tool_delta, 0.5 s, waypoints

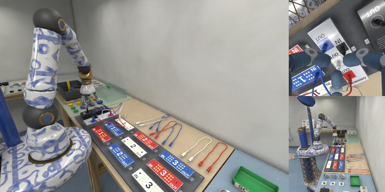R -349 402 815, -1 100 0, 37 1 93, 22, tips 0 -19 133, 16 9 133, -16 10 133. Base. Camera 538, 1 37 93, 100 -1 0

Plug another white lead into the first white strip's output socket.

R500500501500500500499t500500500i500500500m499500500 B500475500
